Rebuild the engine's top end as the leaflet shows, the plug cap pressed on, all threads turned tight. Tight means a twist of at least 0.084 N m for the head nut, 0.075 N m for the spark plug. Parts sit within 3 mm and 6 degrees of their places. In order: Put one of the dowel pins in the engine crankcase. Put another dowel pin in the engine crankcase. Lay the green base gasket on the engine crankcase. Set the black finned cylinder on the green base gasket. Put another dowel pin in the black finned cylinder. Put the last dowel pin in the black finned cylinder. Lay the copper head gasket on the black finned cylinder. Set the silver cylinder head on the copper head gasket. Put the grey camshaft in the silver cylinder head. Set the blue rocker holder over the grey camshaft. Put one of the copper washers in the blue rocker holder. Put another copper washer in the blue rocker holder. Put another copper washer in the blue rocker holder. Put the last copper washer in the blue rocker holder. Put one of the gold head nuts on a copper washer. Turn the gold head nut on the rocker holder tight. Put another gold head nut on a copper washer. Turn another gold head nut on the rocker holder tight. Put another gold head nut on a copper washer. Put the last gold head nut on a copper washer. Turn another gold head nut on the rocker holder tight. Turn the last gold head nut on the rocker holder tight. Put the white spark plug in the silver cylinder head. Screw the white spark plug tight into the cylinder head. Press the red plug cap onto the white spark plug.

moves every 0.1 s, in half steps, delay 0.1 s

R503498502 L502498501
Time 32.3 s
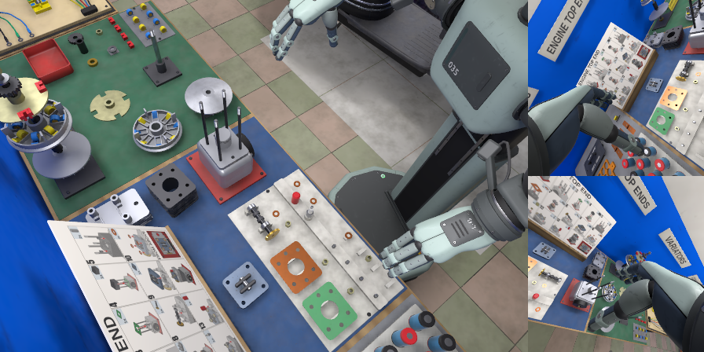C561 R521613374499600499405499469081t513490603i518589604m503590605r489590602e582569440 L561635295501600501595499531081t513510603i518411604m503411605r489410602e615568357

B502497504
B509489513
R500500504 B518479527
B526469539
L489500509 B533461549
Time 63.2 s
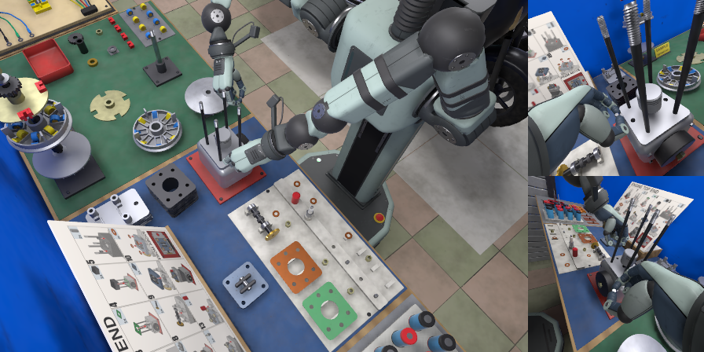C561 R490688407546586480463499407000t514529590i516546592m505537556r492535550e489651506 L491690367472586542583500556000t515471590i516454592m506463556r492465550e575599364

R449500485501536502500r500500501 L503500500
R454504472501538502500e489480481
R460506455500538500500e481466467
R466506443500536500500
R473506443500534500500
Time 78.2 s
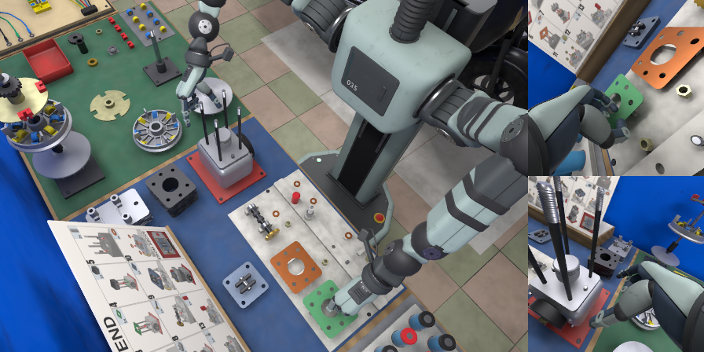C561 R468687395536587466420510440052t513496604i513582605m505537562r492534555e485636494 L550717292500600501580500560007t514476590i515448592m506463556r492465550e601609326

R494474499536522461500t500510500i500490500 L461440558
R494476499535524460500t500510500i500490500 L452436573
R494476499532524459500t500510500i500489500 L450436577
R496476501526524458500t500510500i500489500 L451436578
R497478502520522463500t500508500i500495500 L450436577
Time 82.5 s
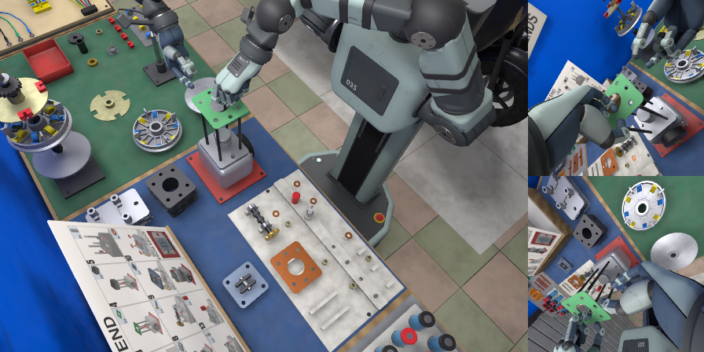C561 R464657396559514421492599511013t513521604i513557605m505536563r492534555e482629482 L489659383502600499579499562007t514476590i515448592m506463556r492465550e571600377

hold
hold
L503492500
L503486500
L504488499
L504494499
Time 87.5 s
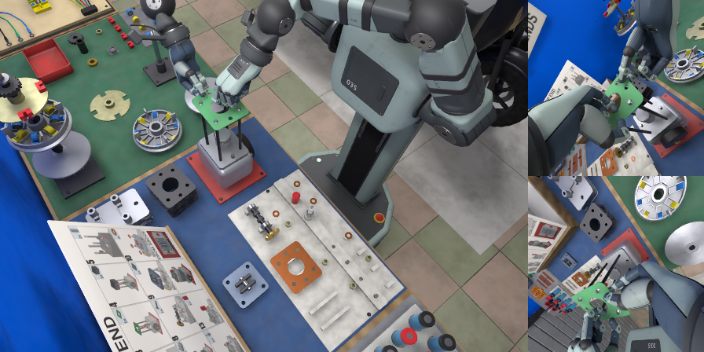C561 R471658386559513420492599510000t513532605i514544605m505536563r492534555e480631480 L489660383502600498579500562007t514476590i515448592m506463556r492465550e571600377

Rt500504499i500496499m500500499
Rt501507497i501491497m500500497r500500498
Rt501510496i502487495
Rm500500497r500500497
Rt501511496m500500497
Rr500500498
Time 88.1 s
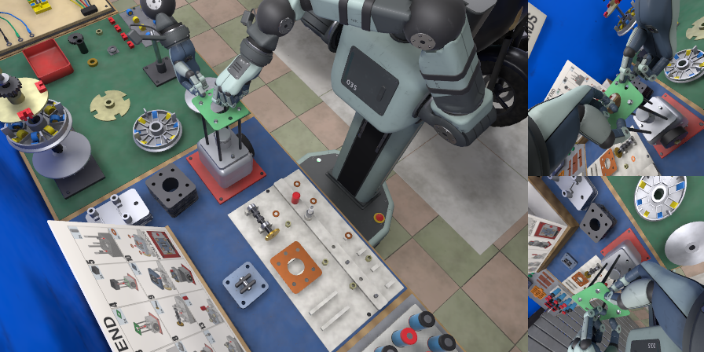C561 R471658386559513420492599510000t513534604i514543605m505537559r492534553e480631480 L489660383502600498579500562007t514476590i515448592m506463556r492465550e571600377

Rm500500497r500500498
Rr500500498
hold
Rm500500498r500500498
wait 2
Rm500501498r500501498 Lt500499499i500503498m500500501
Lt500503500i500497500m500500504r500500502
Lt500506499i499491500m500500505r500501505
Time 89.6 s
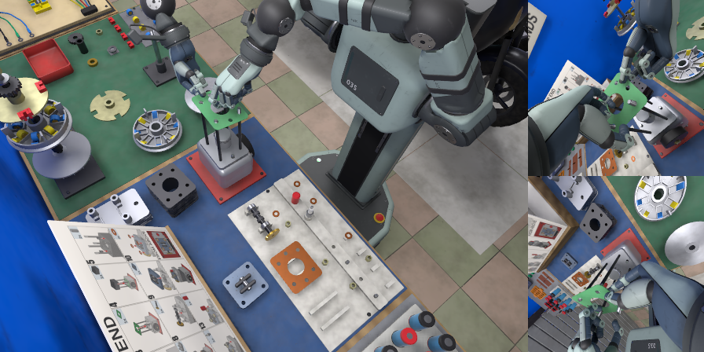C561 R471658386559513420492599510000t512534604i514542605m505538553r492535547e480631480 L489660383502600498579500562023t513485591i514436591m506463562r492466555e571600377

L504482498
L505476499
L505472499
L505478499
hold
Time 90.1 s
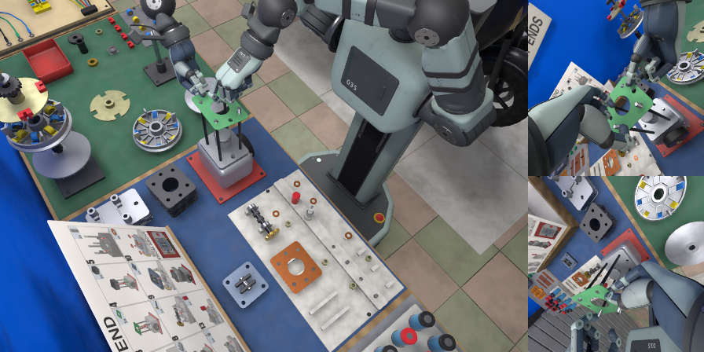C561 R471658386559513420492599510000t512534604i514542605m505538553r492535547e480631480 L489655382502600499579500562023t513485591i514436591m506463562r492466556e572599378

hold
hold
Lt500501501i500498501m499500501
Lt501508507i500489503m499497511r500500505
Lt501522510i501471504m498477530r499492525
Lt500534505i503462499m498445532r497460540
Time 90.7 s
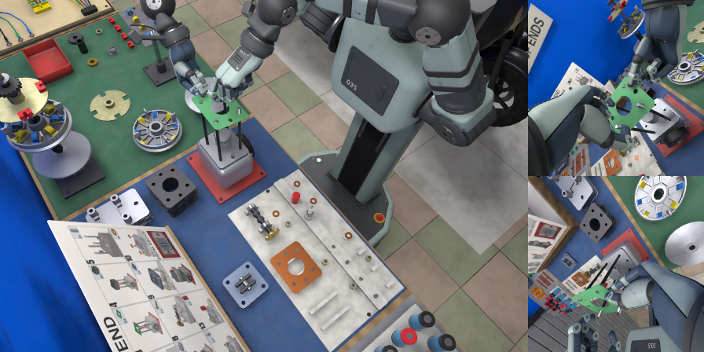C561 R471658386559513420492599510000t512534604i514542605m505538553r492535547e480631480 L489655382502600498579500562031t514489595i513429594m505462569r492467559e573599378

Rt503511496r499501500 Lt499537492i504467494m499433517r498436530
Lt498526489m500451501r499436509
L503498499t499513491i502492496
Lm500490495
Lt500502497r500491494
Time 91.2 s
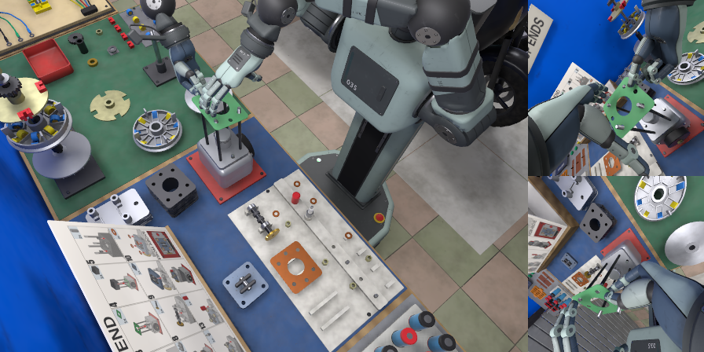C561 R471658386559513420492599510000t512534604i514542605m505538553r491536547e480631480 L489655382502600498579500562081t512530591i518390590m503394593r489396592e573599378

R505512499
R505538499
R504560500 Lr500498499
R503572499
R503574499
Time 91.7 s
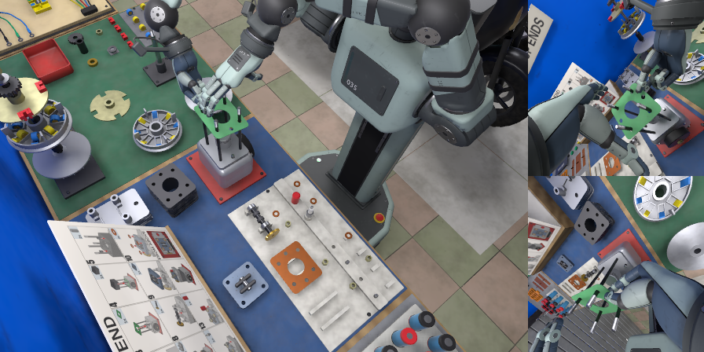C561 R472667386559513420492599510000t512534604i514542605m505538553r491536547e479635481 L489655382502600498579500562081t512531589i518390589m503389591r489389587e573599378

R504572500
R504562500
R504546500
R504538500
R504540500
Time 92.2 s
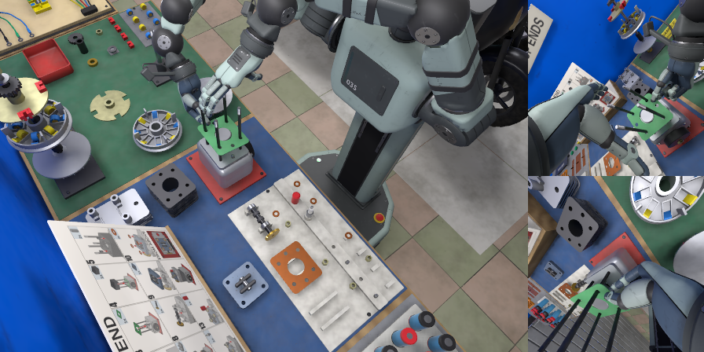C561 R472684386559513420492599510000t513534604i514542605m505538553r491536547e477642482 L489655382502600498579500562081t512531589i518390589m503389591r489389587e573599378

R504542500
R504534498
R504524498
hold
hold
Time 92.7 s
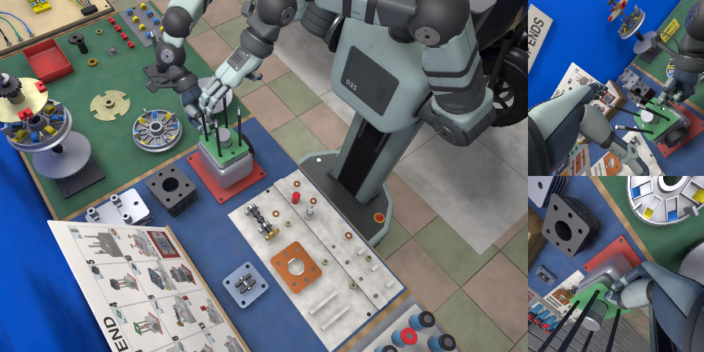C561 R472693386559513420492599510000t513534604i514543605m505538553r491536547e476645482 L489655382502600498579500562081t512531589i518390589m503389591r489389587e573599378

hold
Rt501505498i501494498
Rt500499500i500499500
Ri500501500
hold
Rt500499500i500501500
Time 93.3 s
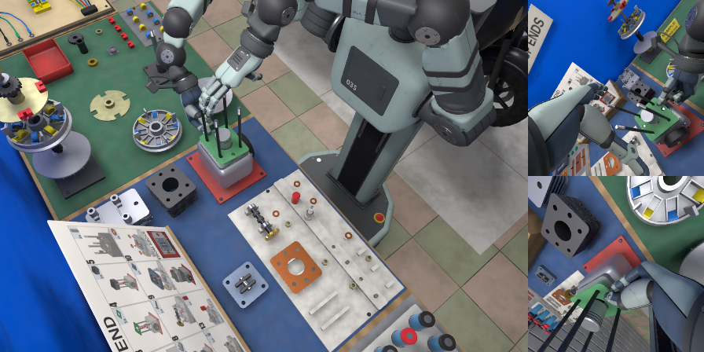C561 R472693386559513420492599510000t513532604i514544606m505538553r491536547e476645482 L489655382502600498579500562081t512531589i518390589m503389591r489389587e573599378

Ri500501500
Rt500495500i499506500
Rt500492500i498511499m500501503r500499504
Rt500494500i498513499m500500504r501498505
Rt500497500i498514500m500497505r501498506
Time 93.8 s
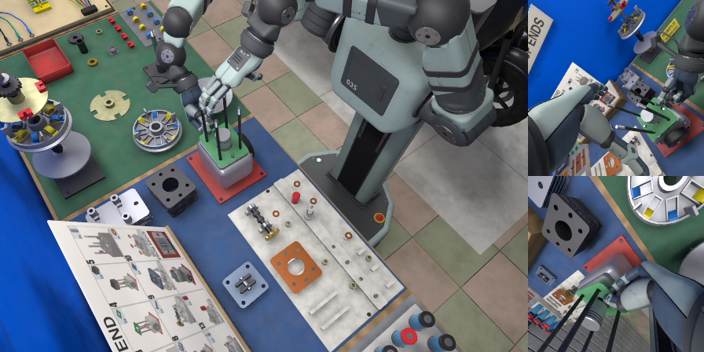C561 R472693386559513420492599510000t512528604i514544604m505538554r491536548e476645482 L489655382502600498579500562081t512531589i518390589m503389591r489389587e573599378

Rt500501500i498515502m500499505 L503500499
Rt500501500i497515503r500500503
Ri497516504m500501503r500500502
Ri497517504
Ri497518504
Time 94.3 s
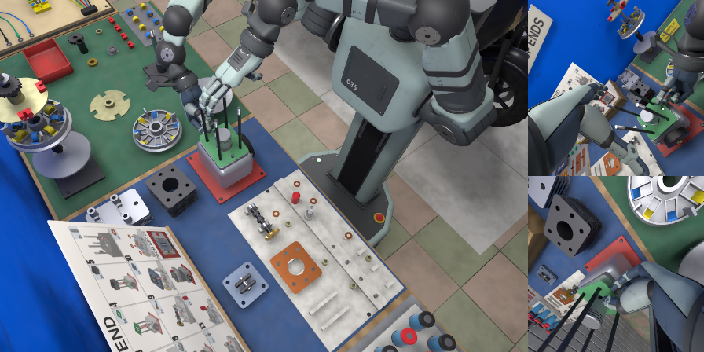C561 R471692386559513420491599510004t512526604i514548602m505537560r492534555e476645482 L489655383502600498579500562081t512531589i518390589m503389591r489389587e573599378

Ri497518504m500500501
Ri497519504
hold
R502510504i497520503
R498512511
R490512520i497520502
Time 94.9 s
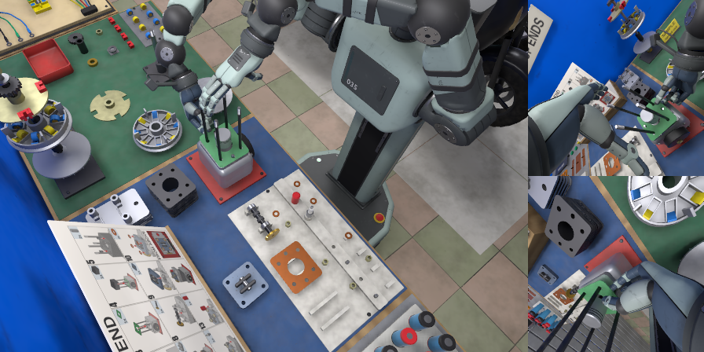C561 R471692386559513420491599509005t512526604i513550605m505537562r492534555e476645482 L489655382502600498579500562081t512531589i518390589m503389591r489389587e573599378

R483510527
R477504535i497520501
R477490535i498510500
R483488527i499502500
R494490513i501488499
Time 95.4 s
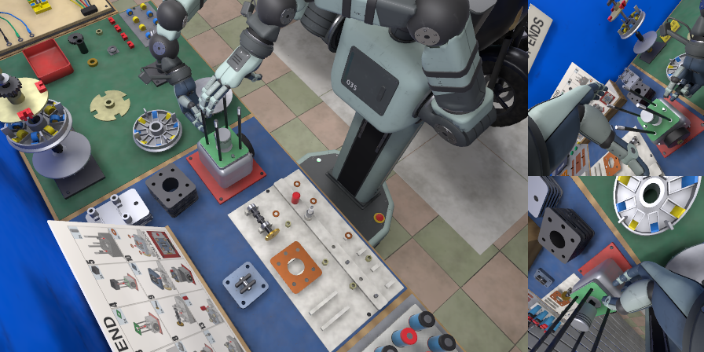C561 R466692393559513420492599510014t512526604i511567607m505537562r492534555e478645485 L489655382502600498579500562081t512531589i518390589m503389591r489389587e573599378

Ri502487499
Ri501490499
Ri501495499
Rt500499500i500499500m500500501
Rt500492502i500510502m499500508
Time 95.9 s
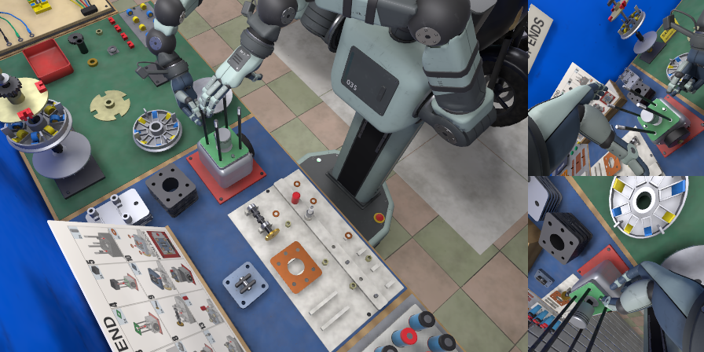C561 R465691395559513420492599510007t512526604i513554606m505537562r492534555e478645486 L489655382502600499579500562081t512531589i518390589m503389591r489389587e573599378

Rt500479502i503523502m498512530
Rt500471500i506528499m498537540
Rt500472497i506523497m499549532
Ri505515497m502537514
Rm502520501
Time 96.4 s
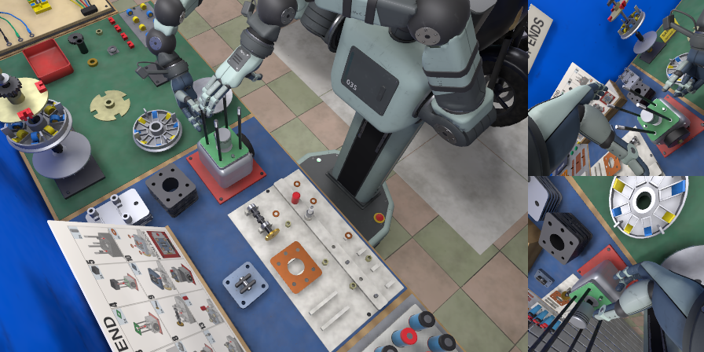C561 R465691395559513420492599510063t512499606i517582606m503567604r492534555e478645486 L489655382502600498579500562081t512531589i518390589m503389591r489389587e573599378

Rm502509499
hold
Rm500503500
hold
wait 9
R499474495508490510500t500508501i500496501m500496500 L505492496505500503500t500497503i500504503m500503503r500504503
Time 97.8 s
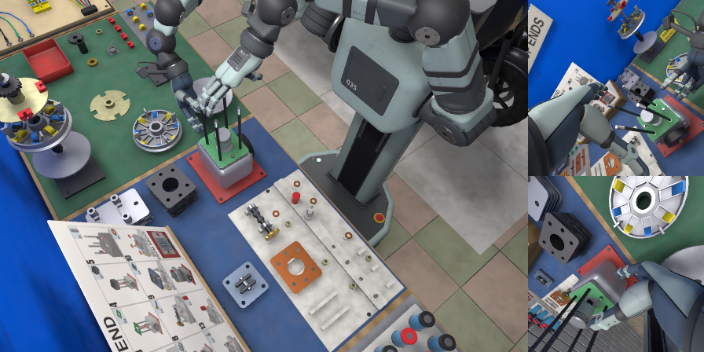C561 R465691395559513420492599510081t512490603i520588605m505589605r492534555e478645486 L489655382502600498579500562081t512531589i518390589m503389591r489389587e573599378

R495446490516478519500t500512501i500493500m500493500 L506484490511500509500t500494506i500507506m500507506r500507506
R494422482526470527500t500513501i500491500m500490500 L508486479516500512500t500491508i500510508m500510508r500510508
R495410481530466532500t500512500i500492499m500489500 L510494476520500514500t500496504i500500499m500500499r500505504
R495404481530462535500t500506500i500492499m500489500 L509500477522500518500t500496501i500501500m500500499r500504503
R494408482529462534500t500506500i500495500m500489500 L508502479524500519500t500503496i500503502m500503502
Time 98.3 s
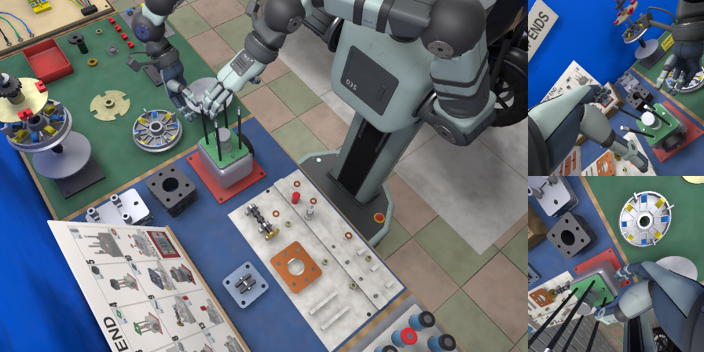C561 R463677392569537438471593523062t512504604i520578605m505579605r492534555e480626468 L489653380494599509579499562081t512524596i518397596m503397597r489398595e577597368

R495428485522468530500t500504500i500494500m500495500 L508502479524500519500t500500499i500502502m500504503r500502501
R497450486518474525500t500502500i500499500m500499500 L506502478522500518500i500503503m500504504r500501501
R498470492513476522500t501505500i500497500m500499500 L506504475527502521500i500502502m500502502
R498480492511478521500t500501500 L506506471534502525500t500499501
R499486490509480520500t500502500 L511506467536500526500t500498502
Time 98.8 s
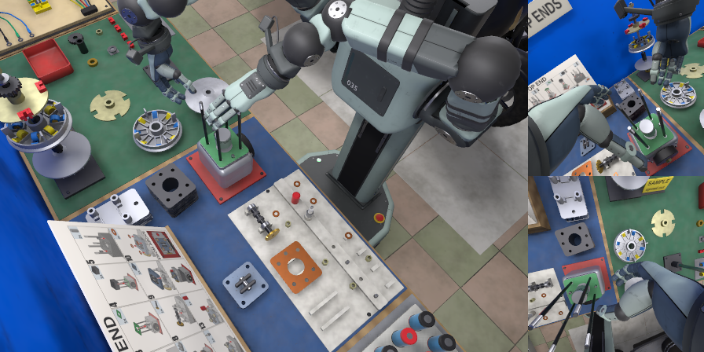C561 R462662390569565468441576527048t512510604i520571605m505571605r492534555e497606440 L490653374476592531579500561081t513523595i518399597m503399599r489399596e584600347

R500488488507480519500t500499500i500498500m500498500 L511506467533500527500t500500501i500502501m500501501
R501488491506480518500 L509506470533500527500t500496502i500504502m500502501
R500490493503480518500m500499500 L508506472532500524500t500499501i500501500m500501500
R499492495503480518500 L508508467537502527500i500499499m500499499e537578420
R499492495503478518500 L508510463543502533500i500498499m500499499e541598417
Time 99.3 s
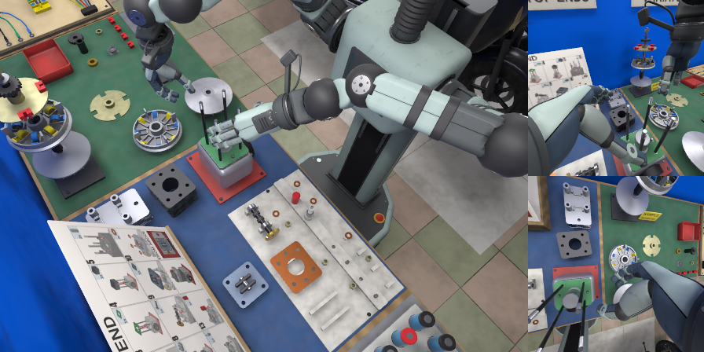C561 R460659387561578485425563519045t513511604i520568605m505568605r492534555e504603434 L491654366457569557579499561081t513520598i518403599m503401600r489400596e594612324

R499490490505478519500 L507512457547500535500e542604427
R502490489502478520500 L508512460545500534500e538602441
R500492493500478519500 L508510467536500529500
R498492496500478519500 L506506478529500522500
R498494496500478516500 L502502492516502512500
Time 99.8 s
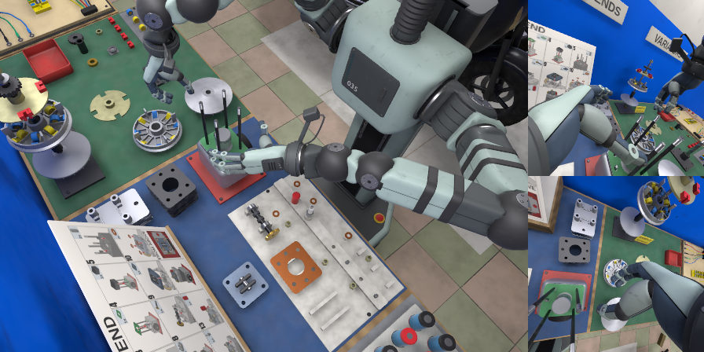C561 R459657385548588498412548504045t513511604i520568605m505568605r492534555e508601434 L492656356442527577580499560081t513521598i518401598m503400599r489400596e604637307

R498494496500478516500
R499494495498478515500
R500496496498480515500 L501500503500500500500
R499496495495480516500
R499498495495478516500
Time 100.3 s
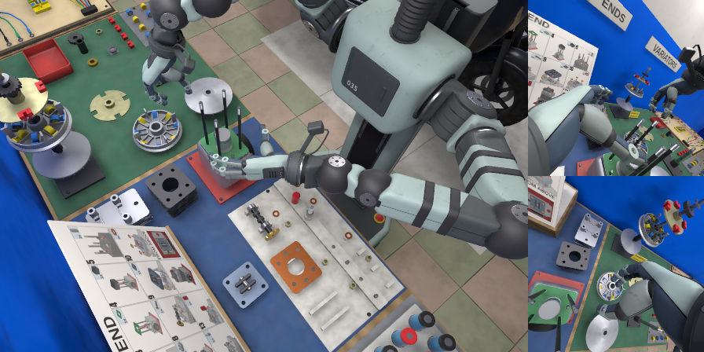C561 R458656383534594506407534485045t513511604i520568605m505568605r492534555e511598438 L492656355442518579580499559081t513521598i518401598m503400599r489400596e605642306

R499500495496476514500
R497502493496476514500 L501498503
R497508493493474515500
R497514493492470516500
R497516493491470515500
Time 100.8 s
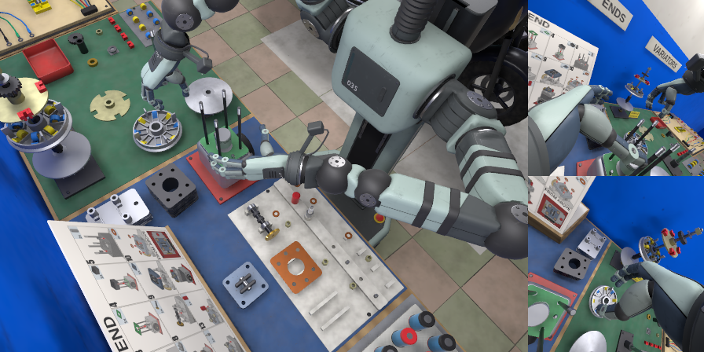C561 R457657381518598508409520463045t513511604i520568605m505568605r492534555e510597444 L492656355442518579580499559081t513521598i518401598m503400599r489400596e605642306

R497518493490470513500
R495522492490466513500
R495528490489460514500
R493532489485454514500
R491534488484452511500
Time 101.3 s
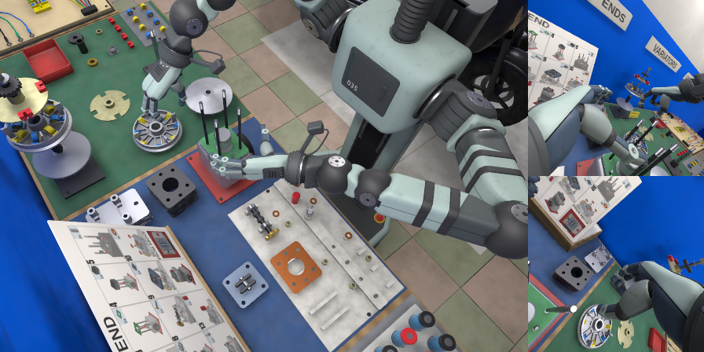C561 R455663378503600503424504435045t513511604i520568605m505568605r492534555e505598454 L492656355442518579580499559081t513521598i518401598m503400599r489400596e605642306

R492530490487458511500
R494524491489464507500
R495526490487460506500
R491534488487452506500
R489538487485446505500
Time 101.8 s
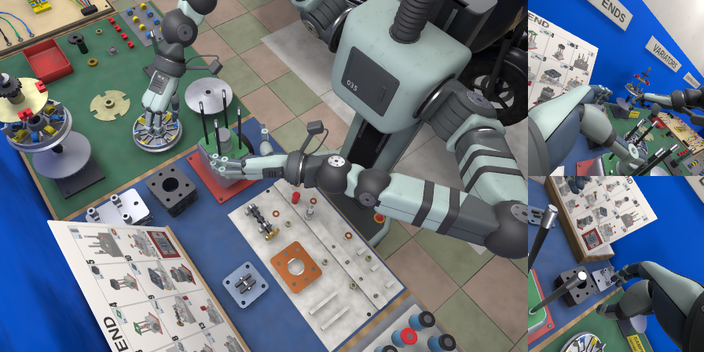C561 R452671374495599490456489411045t513511604i520568605m505568605r492534555e495606463 L492656355442518579580499559081t513521598i518401598m503400599r489400596e605642306

R488538486486446503500
R490532489489456503500
R493526489493462500500
R494526487494458499500
R490532485493452500500
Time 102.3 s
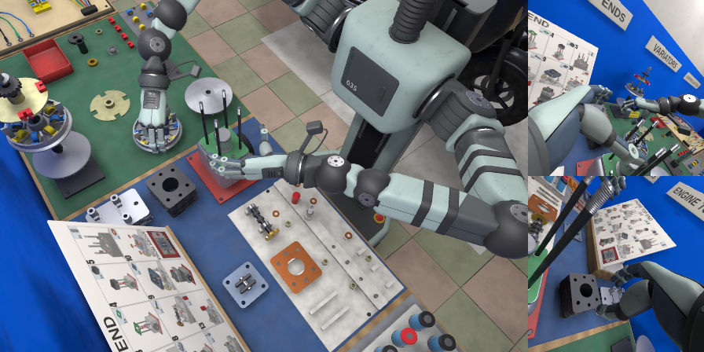C561 R449680370500598478498478402045t513511604i520568605m505568605r492534555e484618462 L492656355442518579580499559081t513521598i518401598m503400599r489400596e605642306

R487538483493446500500
R486540480494442499500
R488540481497442498500
R490538482498444499500
R490532485498454499500
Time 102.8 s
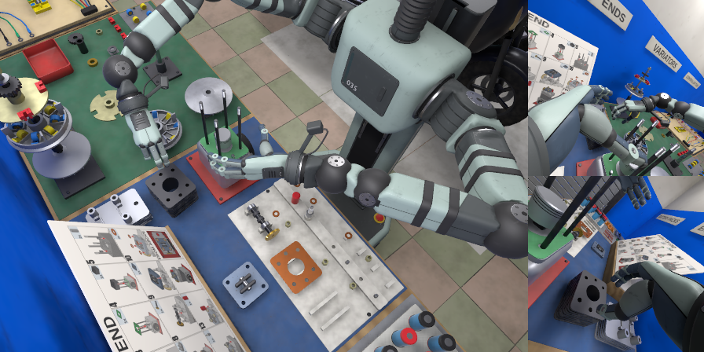C561 R445690365512596476546473415045t513511604i520568605m505568605r492534555e475637447 L492656355442518579580499559081t513521598i518401598m503400599r489400596e605642306

R493526489500464500500e509594407
R498516496500478500500
R504504500498492499500
hold
hold
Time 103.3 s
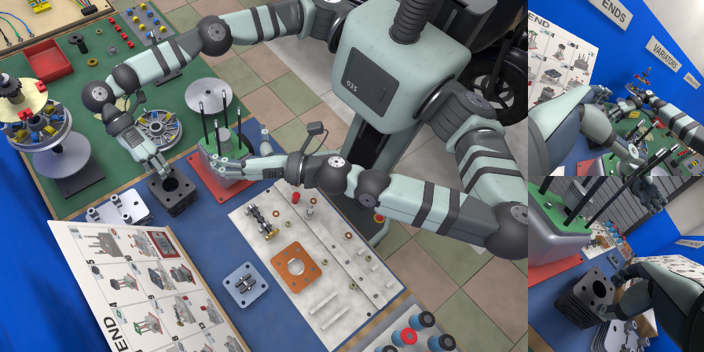C561 R443696362519596480567472432045t513511604i520568605m505568605r492534555e476656429 L492656355442518579580499559081t513521598i518401598m503400599r489400596e606642306

hold
hold
R505498503
hold
L501500503
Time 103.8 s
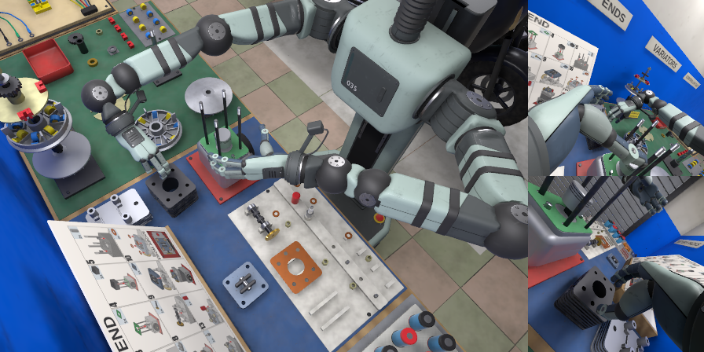C561 R443696362519596480567472431045t513511604i520568605m505568605r492534555e476656430 L492656355442518579580499559081t513521598i518401598m503400599r489400596e606642306

R504498505
hold
hold
R507520504
R506544506
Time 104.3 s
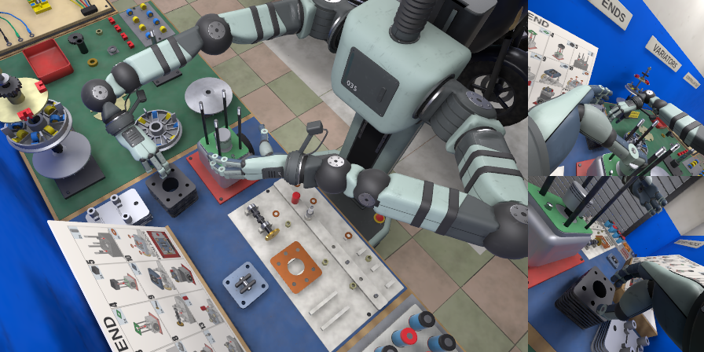C561 R443696362519596480567472431045t513511604i520568605m505568605r492534555e476656430 L492656355442518579580499559081t513521598i518401598m503400599r489400596e605642306

R506552506 L502498501
R505544503
R505536503
R505526503
R505514503
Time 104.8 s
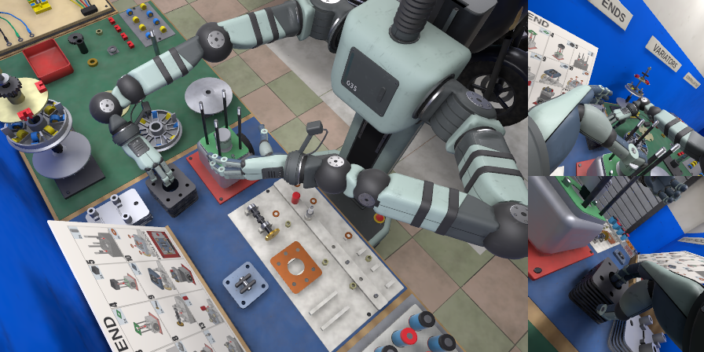C561 R443708363519596480567472431045t513511604i520568605m505568605r492534555e476662429 L492656355442518579580499559081t513521598i518401598m503400599r489400596e605642306

hold
hold
hold
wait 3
R507496504
hold
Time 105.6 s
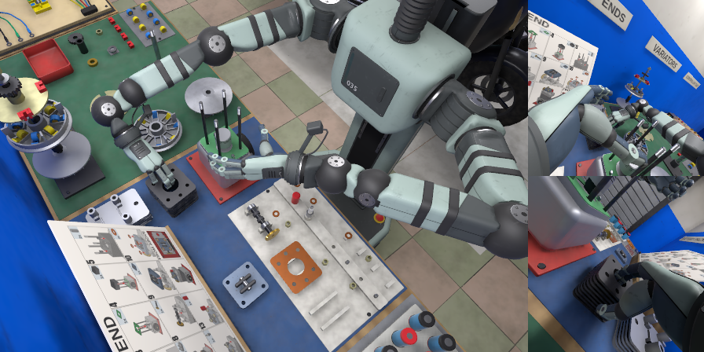C561 R443710363519596480567472431045t513511604i520568605m505568605r492534555e476664429 L492656355442518579580499559081t513521598i518401598m503400599r489400596e605642306

hold
hold
Rt500503500i500496500m500497500
Rt500505500i500495500m500495500
Ri500495500m500495500
Rt500504500i500495500m500495500
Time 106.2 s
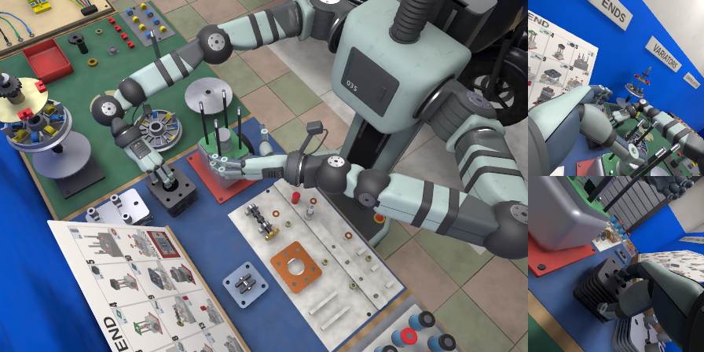C561 R443710363519596480567472431038t513514604i520564605m505565605r492534555e476663430 L492656355442518579580499559081t513521598i518401598m503400599r489400596e605642306

Rt500504500i500495500m500495500
Rt500504500i500495500m500495500
Rt500504500i500501500m500495500
Rt500499500m500495500
Rt501510498i500494499m500496498r500500499
Rt501520495i499488498m500492497r500500497
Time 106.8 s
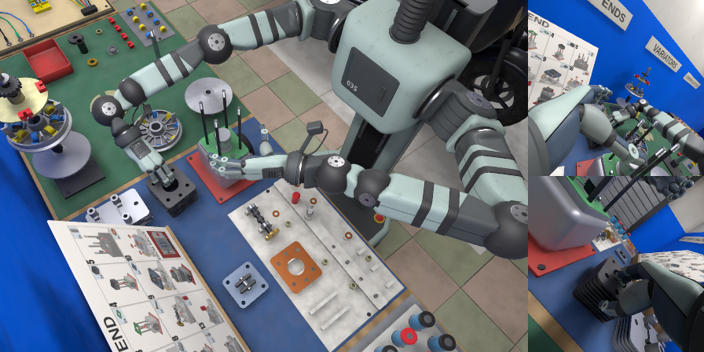C561 R443710363519596480567472431031t513517605i520562605m505558606r492534555e476663430 L492656355442518579580499559081t513521598i518401598m503400599r489400596e605642306

Ri499490498
Rt502521494i499490498m500490496e502498497
R505498503t502523492i499489497m499489495r500500498
Rt502526491i499488496m499487494r500500498e502492492
R505494503t502527490i499487496m499486494r500500498
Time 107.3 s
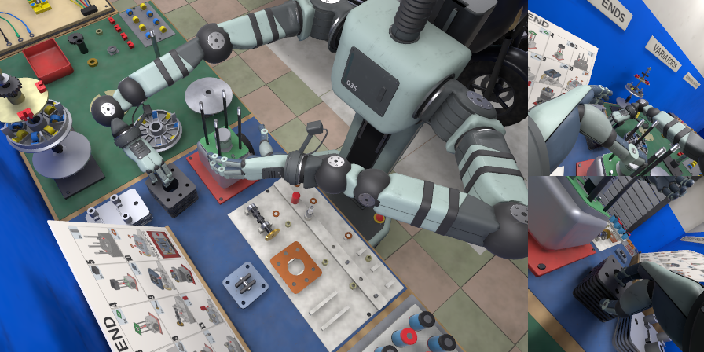C561 R443710363519596480567472431026t513521604i519559605m505558605r492534552e476662430 L492656355442518579580499559081t513521598i518401598m503400599r489400596e605642306

R505482503t501519495i500491498m499489496r500500498
R505468503t501521493i500490497r500500498
R507454504t502525491i499488497m499487495r500500498
R509440508t502528489i499486496m500485493r500501498
R518420513497502501500
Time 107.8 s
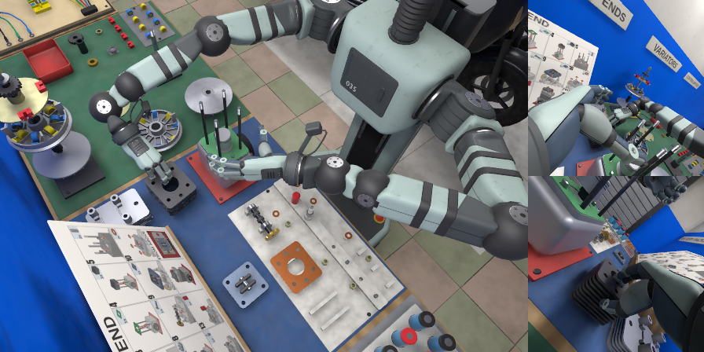C561 R443705363519596481567473431027t513520604i519559605m505559606r492534549e476657431 L491656355442518579580499559081t513521598i518401598m503400599r489400596e605642306

R523392516497504501500
R526380518498504499500r500501499
R526382518
R526386516497502498500
R524386514497504498500
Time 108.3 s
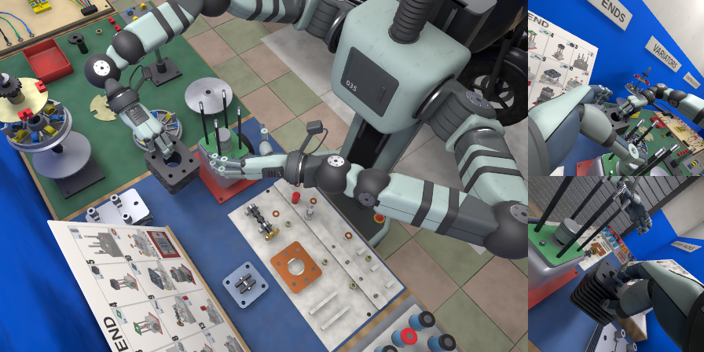C561 R449680367518596480565474429027t512520604i520559605m506559606r492536547e476638442 L492656355442518579580499559081t513521598i518401598m503400599r489400596e605642306

R526384516
R526386518498504499500
R526386518
R525392517497504498500
R522408513t504528490m498483492
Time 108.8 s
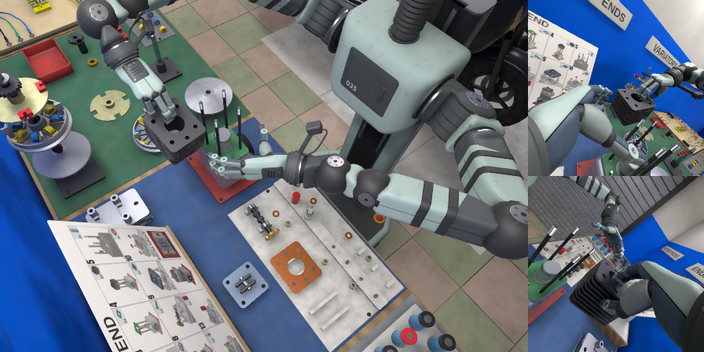C561 R454652371517596480563473427027t512520604i520559605m506559606r492536547e481624448 L492656355442518579580499559081t513521598i518401598m503400599r489400596e605642306

R522430513498502499500
R522452513498502499500
R523468516498504499500
R526480518
R530486520497504498500
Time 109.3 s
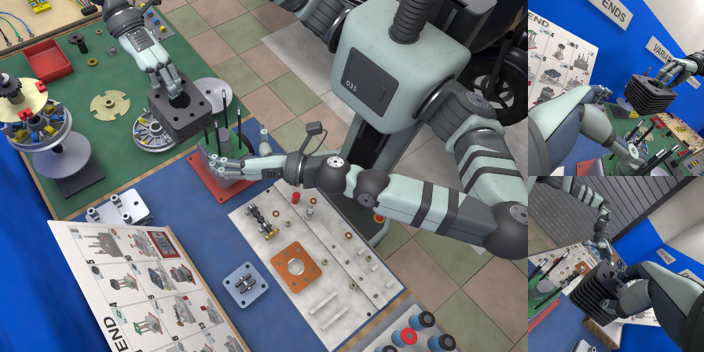C561 R459639374517596479561473425027t513519604i519559605m506559606r492536547e484618453 L492656355442518579580499559081t513521598i518401598m503400599r489400596e605642306

R535490523497504498500
R536490526497504498500
R537492524498504499500
R530496520498504499500e501502529
R519496511e497508512
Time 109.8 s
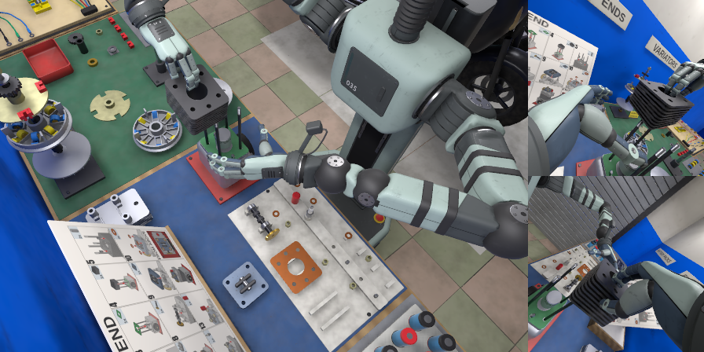C561 R468639379516596478558473423027t513519604i519559605m506559606r492536547e487615465 L492656355442518579580499559081t513521598i518401598m503400599r489400596e605642306

Re496506500
hold
hold
hold
R514492511492502493500
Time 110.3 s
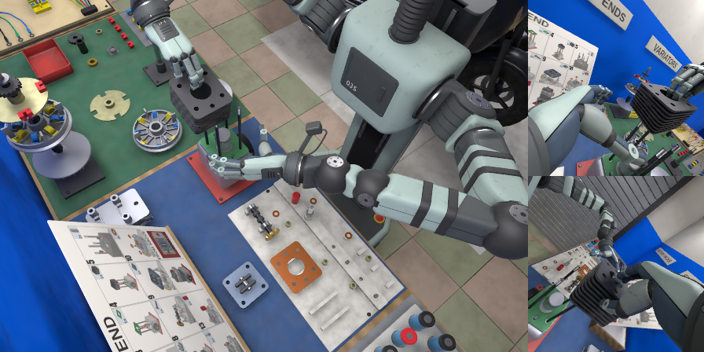C561 R469640380516596478558473423027t513519604i519559605m506559606r492536547e487615467 L491656355442518579580499559081t513521598i518401598m503400599r489400596e605642306

R524494519488502488500
R525496524487500487500
R525498524487500487500
R527498521487502487500
R526498518487502487500
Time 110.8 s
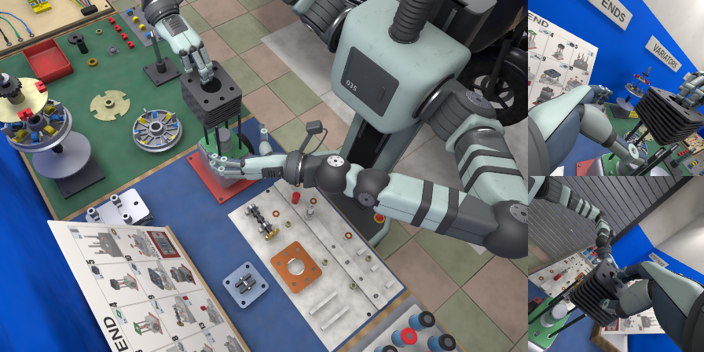C561 R474641384524592470554461425027t513519604i519559605m505559606r492536547e485621476 L492656355442518579580499559081t513521598i518401598m503400599r489400596e605642306

R516494512
R508492507496500495500
hold
R504492500497500498500
hold
